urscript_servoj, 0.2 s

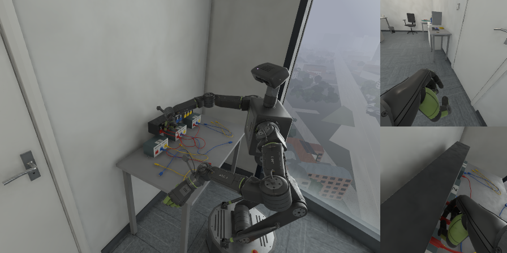R joints 87 14 -106 49 -110 91 -26, 647 -233 884, 34 4 -94, -33 -93 -16, 0, tips 17 35 106, 19 55 108, 6 45 63, -10 43 56, -22 42 51. L joints 46 85 -67 122 20 -63 144, 477 427 912, 60 -22 -77, -34 -94 0, 12, tips 17 -28 106, 18 -66 108, 7 -44 74, -10 -41 66, -21 -39 60. Torso joints 407. Base. Camera 310 1043 1609, 11 -88 -46, -99 -15 5
servoj([1.5268, 0.2524, -1.8456, 0.8483, -1.9181, 1.5903, -0.4616]) # right
rq_move(255) # right
set_thumb([0.017, 0.035, 0.106]) # right
set_index([0.019, 0.055, 0.108]) # right
set_middle([0.006, 0.045, 0.063]) # right
set_ring([-0.010, 0.043, 0.056]) # right
set_little([-0.022, 0.042, 0.051]) # right
servoj([0.7956, 1.4761, -1.1672, 2.1261, 0.3469, -1.1052, 2.5143]) # left
rq_move(224) # left
set_thumb([0.017, -0.028, 0.106]) # left
set_index([0.018, -0.066, 0.108]) # left
set_middle([0.007, -0.044, 0.074]) # left
set_ring([-0.010, -0.041, 0.066]) # left
set_little([-0.021, -0.039, 0.060]) # left
set_torso([0.407])
set_base([0.000, 0.000, 0.0000])

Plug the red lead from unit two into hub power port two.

servoj([1.5261, 0.2506, -1.8452, 0.8416, -1.9182, 1.5883, -0.4657]) # right
rq_move(254) # right
set_thumb([0.020, 0.055, 0.095]) # right
set_index([0.023, 0.036, 0.093]) # right
set_little([-0.021, 0.042, 0.050]) # right
servoj([0.7958, 1.4761, -1.1670, 2.1258, 0.3484, -1.1046, 2.5140]) # left
set_ring([-0.010, -0.040, 0.065]) # left
set_base([0.000, 0.000, -0.0002])
